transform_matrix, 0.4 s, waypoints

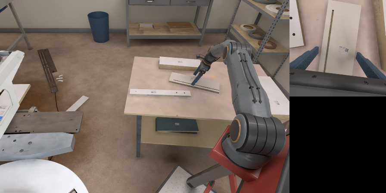R 506 -646 46, 29 11 -95, 38 -93 0, 128. Camera 87 505 939, 45 -56 -69, -76 -65 4
matrix: 0.880 0.378 0.288 0.506 0.360 -0.926 0.115 -0.646 0.310 0.003 -0.951 0.046; gripper: 0.128

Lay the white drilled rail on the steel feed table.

matrix: 0.813 0.507 0.287 0.564 0.476 -0.862 0.174 -0.514 0.335 -0.005 -0.942 0.075
